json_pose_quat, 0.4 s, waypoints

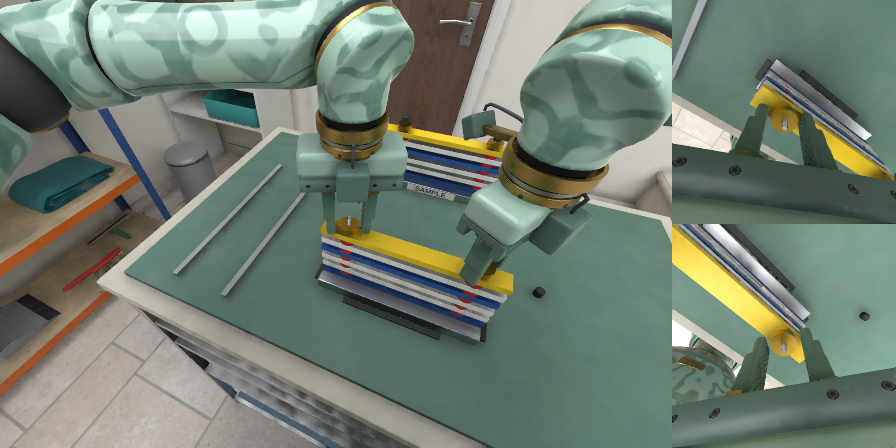R 394 -132 148, 2 0 -100, 66 -75 1, 35. L 439 33 147, 1 -1 -100, 16 -99 1, 35. Base. Head 8 46. Camera 174 11 424, 68 10 -73, 14 -99 0
{"right": {"position": [0.394, -0.132, 0.148], "rotation": [0.005, 0.937, 0.350, 0.007], "gripper": 0.035}, "left": {"position": [0.439, 0.033, 0.147], "rotation": [0.004, 0.997, 0.079, 0.005], "gripper": 0.035}, "base": [0.000, 0.000, 0.000], "head": [0.143, 0.811]}

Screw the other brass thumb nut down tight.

{"right": {"rotation": [0.005, 0.706, 0.708, 0.003]}, "left": {"position": [0.439, 0.032, 0.147], "rotation": [0.002, 0.875, 0.484, 0.005]}}
